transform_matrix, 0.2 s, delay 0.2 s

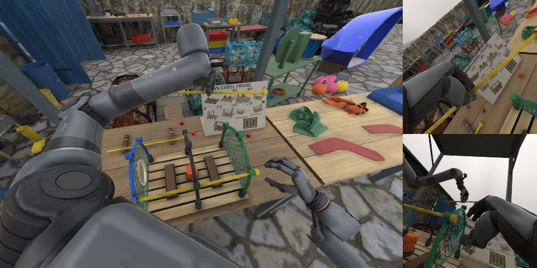R 430 -99 202, 21 89 -40, 40 30 87, 48, tips 17 14 123, 26 79 125, 6 79 125, -15 78 121. L 589 210 371, 7 -4 -100, -98 -18 -7, 4, tips 17 -35 123, 24 -57 125, 6 -55 124, -13 -52 120. Base. Camera 123 33 657, 61 28 -74, 42 -91 0
right matrix: -0.892 0.402 0.209 0.430 0.343 0.299 0.891 -0.099 0.295 0.866 -0.404 0.202; gripper: 0.048; thumb: 0.017 0.014 0.123; index: 0.026 0.079 0.125; middle: 0.006 0.079 0.125; ring: -0.015 0.078 0.121
left matrix: 0.178 -0.981 0.074 0.589 -0.983 -0.181 -0.040 0.210 0.053 -0.065 -0.996 0.371; gripper: 0.004; thumb: 0.017 -0.035 0.123; index: 0.024 -0.057 0.125; middle: 0.006 -0.055 0.124; ring: -0.013 -0.052 0.120
base: 0.000 0.000 0.000

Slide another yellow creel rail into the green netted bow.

right matrix: -0.774 0.446 0.449 0.448 0.591 0.255 0.766 -0.109 0.227 0.858 -0.460 0.281; thumb: 0.017 0.014 0.124
left matrix: 0.050 -0.972 0.230 0.621 -0.998 -0.056 -0.017 0.116 0.029 -0.229 -0.973 0.375; gripper: 0.000; thumb: 0.017 -0.054 0.117; index: 0.023 -0.046 0.121; middle: 0.006 -0.049 0.121; ring: -0.013 -0.049 0.119
